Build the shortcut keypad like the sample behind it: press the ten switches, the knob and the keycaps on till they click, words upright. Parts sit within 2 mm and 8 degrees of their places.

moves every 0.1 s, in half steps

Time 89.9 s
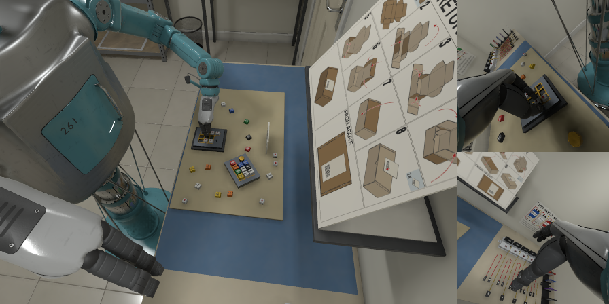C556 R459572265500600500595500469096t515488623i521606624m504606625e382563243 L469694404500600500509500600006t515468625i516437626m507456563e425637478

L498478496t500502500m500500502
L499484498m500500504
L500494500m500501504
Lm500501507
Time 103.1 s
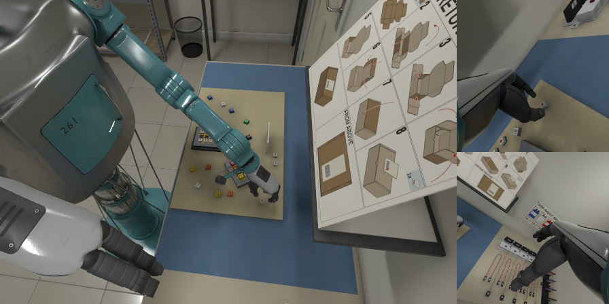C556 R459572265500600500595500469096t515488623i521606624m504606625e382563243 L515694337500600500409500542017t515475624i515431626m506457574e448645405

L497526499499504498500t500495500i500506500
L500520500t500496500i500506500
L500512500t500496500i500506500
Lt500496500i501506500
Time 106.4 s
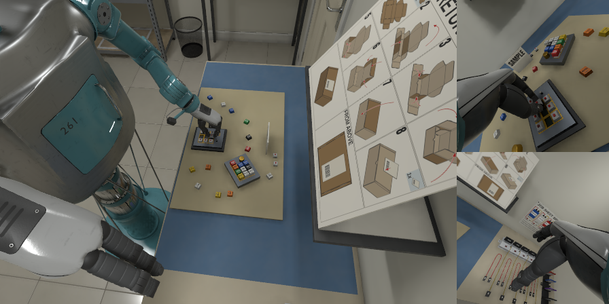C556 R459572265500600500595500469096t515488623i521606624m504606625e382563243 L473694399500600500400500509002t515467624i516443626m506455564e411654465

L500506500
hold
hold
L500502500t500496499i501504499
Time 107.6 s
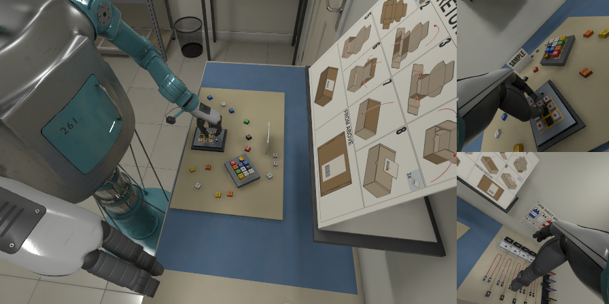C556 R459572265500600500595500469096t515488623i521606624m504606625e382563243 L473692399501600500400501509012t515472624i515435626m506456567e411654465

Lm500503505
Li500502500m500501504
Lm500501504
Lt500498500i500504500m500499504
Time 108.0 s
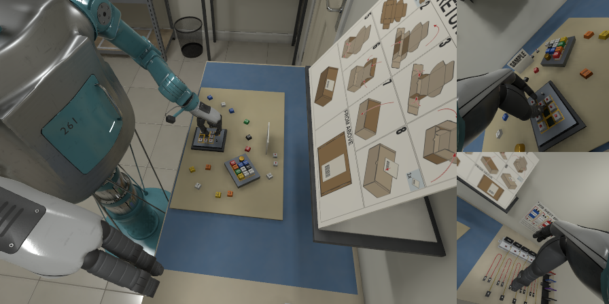C556 R459572265500600500595500469096t515488623i521606624m504606625e382563243 L473691399500600500400500509008t515470624i515436626m506458572e412654465

L499500498t500496500i501506500
L499502498t500496500i501507500
Lt500496500i501507500
L500504500499500503500t500496500i501507500
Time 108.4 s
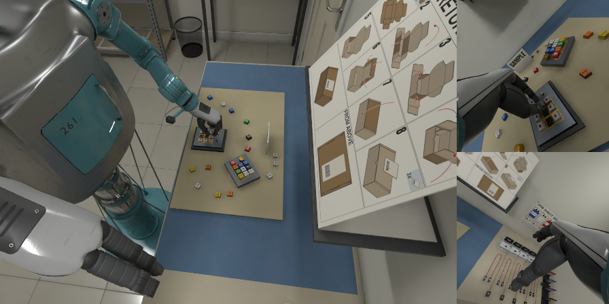C556 R459572265500600500595500469096t515488623i521606624m504606625e382563243 L473692399500600500400500509000t515465624i516444626m506457574e412654464

L500504500t500496500i501506499
L500506500t500496500
L500510500t500496500
L500512500t500496500
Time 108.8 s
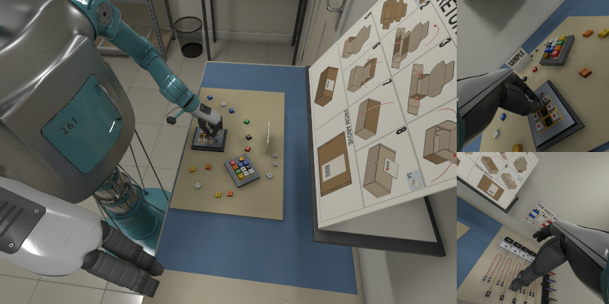C556 R459572265500600500595500469096t515488623i521606624m504606625e382563243 L473693399500600500400500509000t515462625i517449625m506457574e412654464

L498514501t500499500
L498518501t501494498i501506498m500500499
L498518501m500500498
Lt501493498i501506498
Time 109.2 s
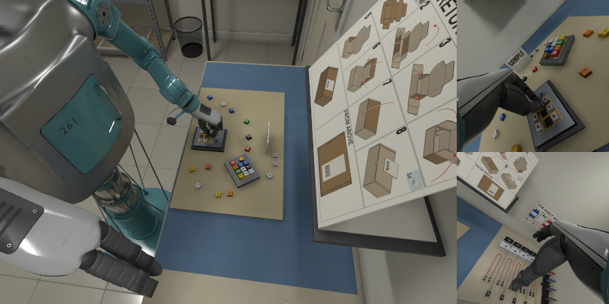C556 R459572265500600500595500469096t515488623i521606624m504606625e382563243 L473693399500600499400500509000t515462625i517450625m506457573e411654464

Lm500500498
hold
L496514502t500494498i500504499
L496506502t500498500i500501500
L496492502t500501500i500499500m500500501
L498472501t500502500
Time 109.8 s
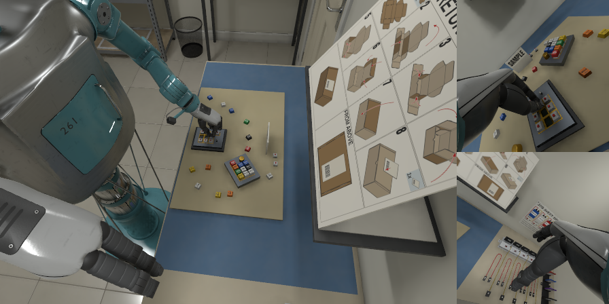C556 R459572265500600500595500469096t515488623i521606624m504606625e382563243 L473693399499600500400499509000t515461625i517449625m506457572e411654464

L504450498t500503500i500498500
L517422494502498499500t500506500i499490501m500500501e546498484
L537402489502492499500t500510500i498483501m500500501e569500464
L560400481500486500500t500508500m500500501e588502439
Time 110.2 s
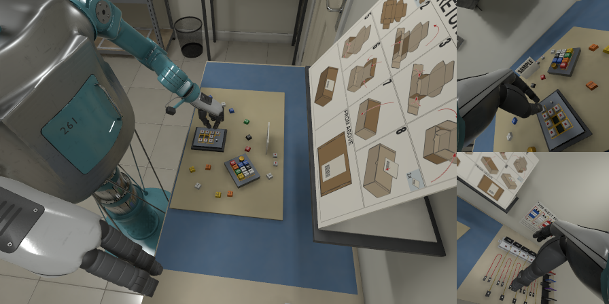C556 R459572265500600500595500469096t515488623i521606624m504606625e382563243 L476678398500600500400500506003t515468625i517443626m506457573e420654461

L581412473500482500500m500500501
L598432467500480500500i499496500
L609450464500476500500
L615472461500474500500
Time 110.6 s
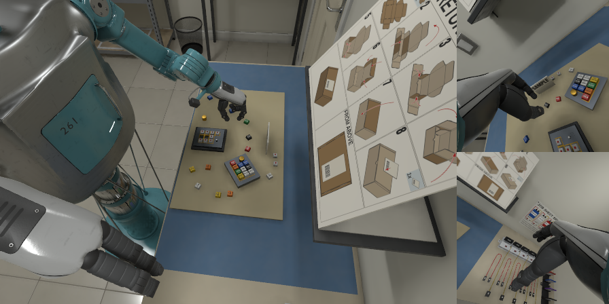C556 R459572265500600500595500469096t515488623i521606624m504606625e382563243 L496663391499600500400499491012t515473625i515434626m506457574e440652443

L617492462500474500500
L617516462500474500500
L612540465501474497500
L590570471500480496500e523480448
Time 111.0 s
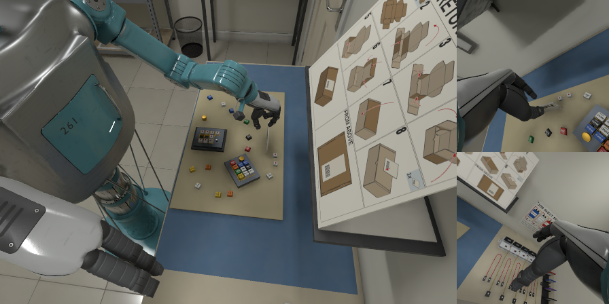C556 R459572265500600500595500469096t515488623i521606624m504606625e382563243 L520665383498600500404498472012t515473625i515434626m506457574e452645426

L567596478500486496500e508492462
L538608490
L512606496
L501586502499498498500
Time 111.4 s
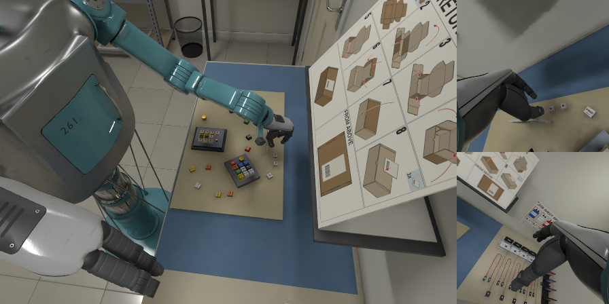C556 R459572265500600500595500469096t515488623i521606624m504606625e382563243 L529685380499600500406499466012t515473625i515434626m506457574e452645420

L498560501
L498532501499500498500
L498514501
hold
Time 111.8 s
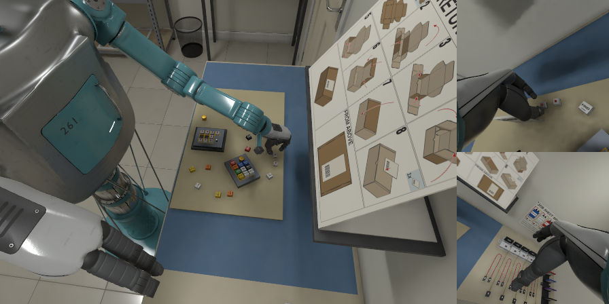C556 R459572265500600500595500469096t515488623i521606624m504606625e382563243 L529693380499600500406499466012t515473625i515434626m506457574e450647419

hold
L500514500500502500500
L499526498
L499526498500502500500
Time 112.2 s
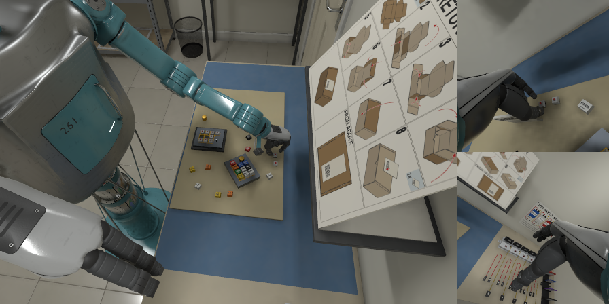C556 R459572265500600500595500469096t515488623i521606624m504606625e382563243 L529695380500600500406499467012t515473625i515434626m506457574e449647419

L500518500
L500512500
hold
hold
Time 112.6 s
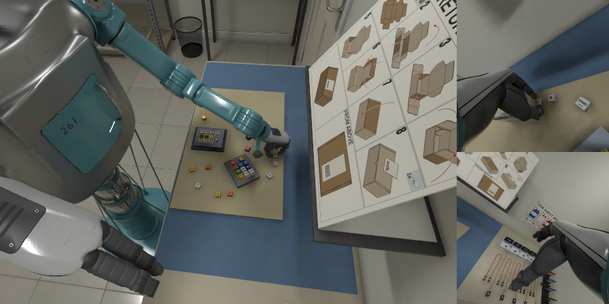C556 R459572265500600500595500469096t515488623i521606624m504606625e382563243 L529698380500600500406500467012t515473625i515434626m506457574e449648419

hold
Lt500493500i500506500
hold
Lt500494500i500506500
Lt500494500i501507500
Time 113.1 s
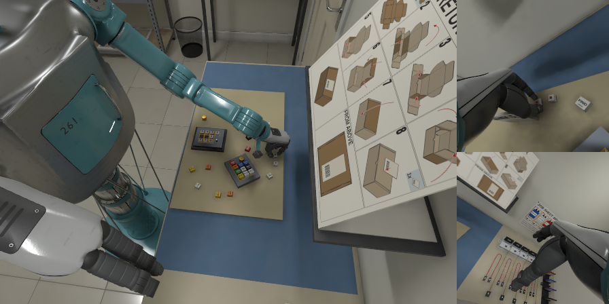C556 R459572265500600500595500469096t515488623i521606624m504606625e382563243 L529698380500600500406500467004t515467625i515439626m506457574e449648419

Lt500497499i500503499
Lt501494498i501507498m500500499
L500502500t501491497i501508497m500500497
hold
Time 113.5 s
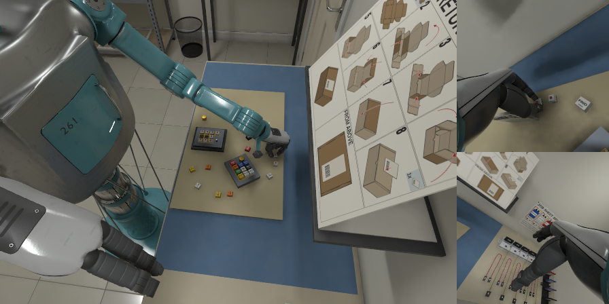C556 R459572265500600500595500469096t515488623i521606624m504606625e382563243 L529698380500600500406500467002t515466625i516441626m506457573e449648419

Lt501491497i502509497m500500497
Lm500500497
Lm500500497
Lm500500497
hold
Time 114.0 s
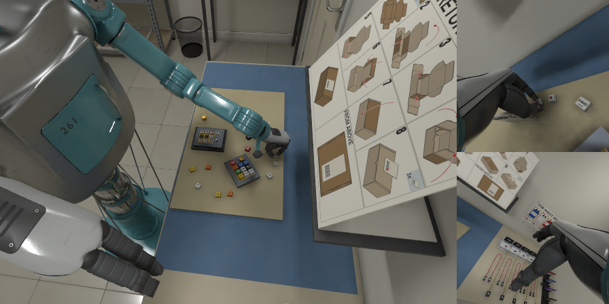C556 R459572265500600500595500469096t515488623i521606624m504606625e382563243 L529698380500600500406500467001t515465624i516441626m506456568e449648419

L500484500m500500497
L500454500
L502418499m500500497
L502388499e523478511
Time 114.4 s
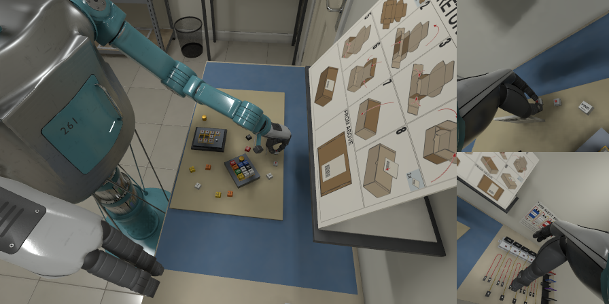C556 R459572265500600500595500469096t515488623i521606624m504606625e382563243 L529689380500600500406500467001t515465624i516441626m506456565e450647420

L475390508500504500500e513488527
L431420523500512500500m500499498e485516555
L393462535501520502500
L375494540501524502500
